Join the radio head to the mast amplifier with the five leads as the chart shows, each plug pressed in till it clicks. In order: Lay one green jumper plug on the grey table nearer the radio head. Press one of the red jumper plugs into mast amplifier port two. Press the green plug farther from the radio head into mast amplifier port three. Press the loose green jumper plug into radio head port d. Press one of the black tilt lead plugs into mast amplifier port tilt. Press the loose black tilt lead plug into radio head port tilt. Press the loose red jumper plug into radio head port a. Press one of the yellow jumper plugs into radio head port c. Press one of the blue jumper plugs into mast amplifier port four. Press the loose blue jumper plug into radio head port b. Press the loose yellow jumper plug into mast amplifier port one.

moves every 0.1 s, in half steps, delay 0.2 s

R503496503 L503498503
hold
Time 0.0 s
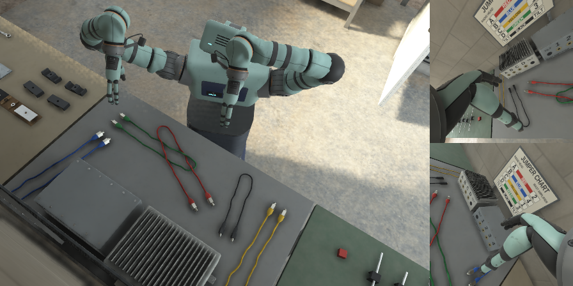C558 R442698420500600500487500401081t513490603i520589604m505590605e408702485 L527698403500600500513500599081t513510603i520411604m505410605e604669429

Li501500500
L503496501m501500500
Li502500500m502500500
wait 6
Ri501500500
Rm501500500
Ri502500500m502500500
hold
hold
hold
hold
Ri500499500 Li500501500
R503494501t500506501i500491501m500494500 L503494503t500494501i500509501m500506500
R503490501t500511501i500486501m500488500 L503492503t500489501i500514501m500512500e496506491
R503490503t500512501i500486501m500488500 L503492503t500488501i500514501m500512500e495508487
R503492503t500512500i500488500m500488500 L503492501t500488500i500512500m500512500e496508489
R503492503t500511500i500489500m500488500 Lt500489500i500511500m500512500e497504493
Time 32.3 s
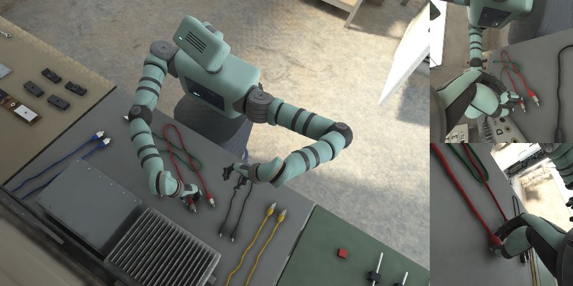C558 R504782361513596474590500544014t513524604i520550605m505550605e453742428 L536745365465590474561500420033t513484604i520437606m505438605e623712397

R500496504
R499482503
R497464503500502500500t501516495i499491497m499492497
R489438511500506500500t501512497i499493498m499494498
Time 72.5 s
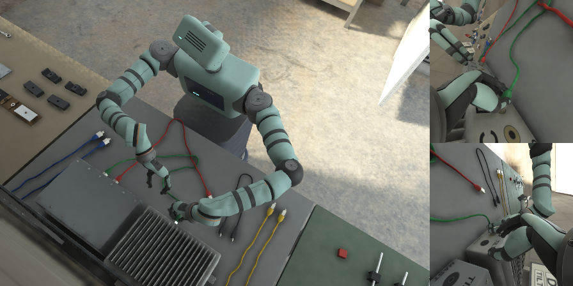C558 R474751360483588455593500464034t513516604i520563606m505563605e422741441 L492772341484596479580500440011t514469603i521445607m507446606e582723367

hold
R490494517500494500500 Lt505470483i496520492m498520490
R477494533500488500500 L503496503t502489496i499507498m499507498
R463494547500482500500 L501494504t500501500i500499500m501500500
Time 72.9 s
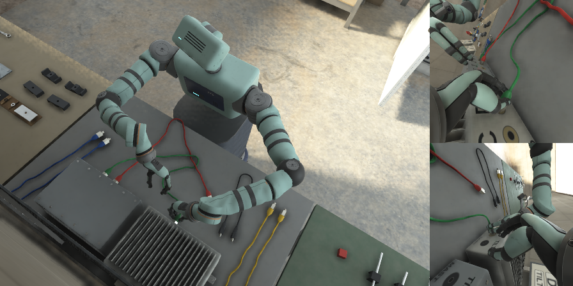C558 R473751361483588455594500466034t513516604i520563606m505563605e421741442 L493772341484596479580501441011t513469603i521446607m505445606e582723367

R454494557498476501500 L501494504t501501500m502499500
R450492563498474501500 L501494504t501501500i500498500m501498500
R448492564500472500500 L501492504t501501499i500498499m501498499
R448494564500472500500 L503480507t500506500i500495499m500496499
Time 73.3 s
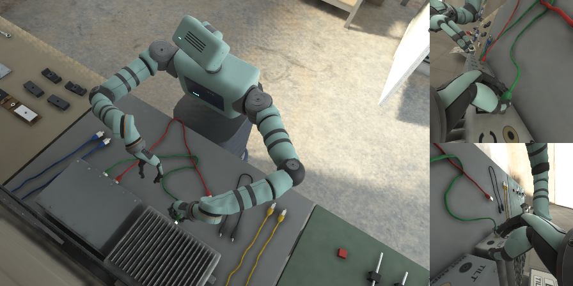C558 R465750371490587452598500479034t513516604i520563606m505563605e414743448 L493772341484596479581500441016t513472604i521444607m506443607e582723367

R448494564499474498500 L508466510t499512501i499492499m500492499
R448494564499474498500 L526448511500496500500i499495499m499495499
R448494564500472500500 L550438512498492501500
R450492563500472500500 L582460506498488501500m499501500
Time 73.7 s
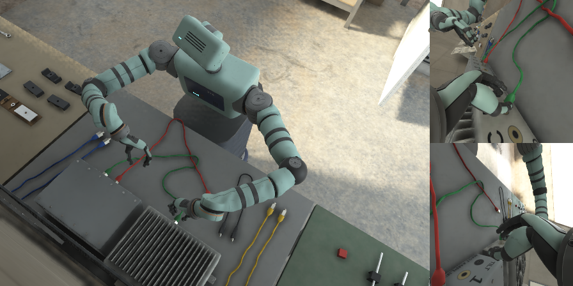C558 R452749386502586449600499502034t513516604i520563606m505563605e402745463 L496765343484596478581500442032t513481604i520437605m506437606e586720369

R452492562498472501500e477500544 L606490496498484501500
R451494561498472501500 L617508492498484501500
R448494559500474500500 L613520491500484500500i500501500
R448492559500474500500 L593536495500486500500
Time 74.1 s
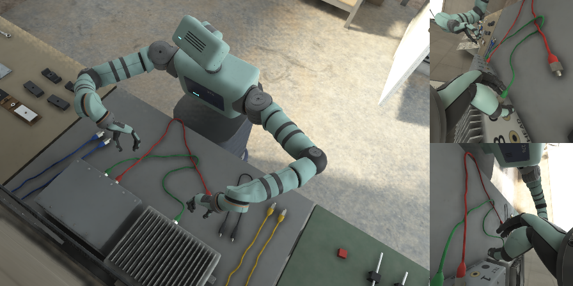C558 R442748399512585449597500523034t513516604i520563606m505563605e396745474 L517761342486596475587500451034t513484604i520437605m505437605e604717378

R454494557500476500500 L568548498500488500500
R465494542500482500500 L536540498499494498500
R476496527500488500500 L513526499
R488498513502494499500 L503512501
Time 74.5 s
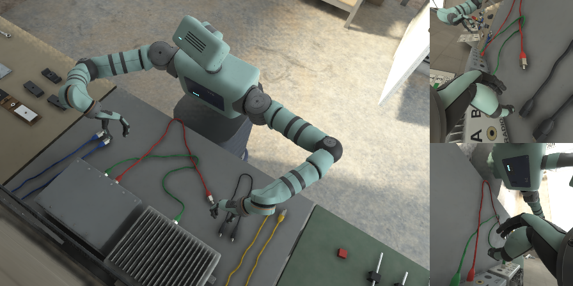C558 R433747410520585451593500538034t513516604i520563606m505563605e393742482 L532769342487596473591501459034t513484604i520438605m505438606e614717385

L501502502500500500500
hold
hold
hold
hold
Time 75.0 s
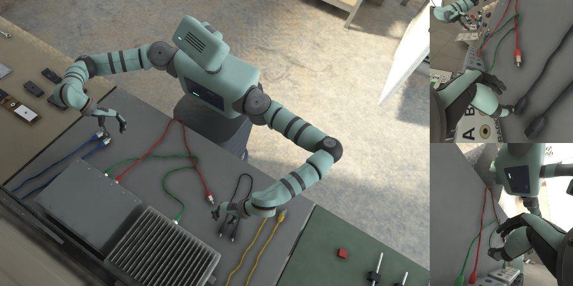C558 R431747412522585453591499542034t513516604i520563606m505563605e392741485 L532772341488596473591500459033t513484604i520438605m505438606e614717386

L499496503
hold
L499496503
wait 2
L504520494500490500500t500498500i500502500m500503500
L508542488500482500500t500495500i500504500m500505500
L506542493500488500500m500506500
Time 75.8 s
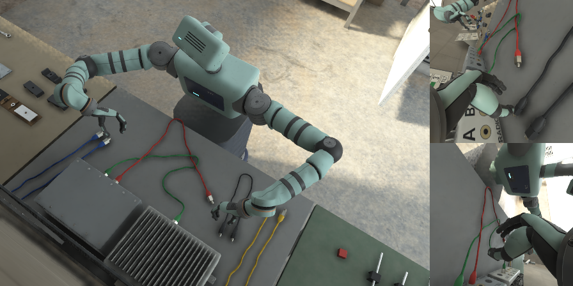C558 R431747412522585453591499542034t513516604i520563606m505563605e392740485 L532772341488596473591500460033t513484604i520438605m505438606e614718386

L502532499t500496500i500504500m500506499e493504492
L501520502t500496500i500504500m500506499
L501510502t500496500i500504500m500505500
Lt500496500i500504500m500504500
